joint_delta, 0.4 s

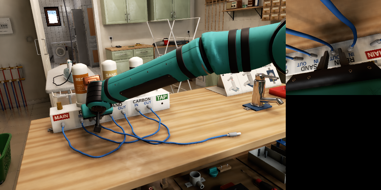R joints -55 18 93 -53 38 74, 657 676 45, 74 22 -64, -28 96 0, 30. Base. Camera -195 544 398, 95 -8 -30, -10 -99 -6

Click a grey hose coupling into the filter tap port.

R491465516510535501500 B500500500
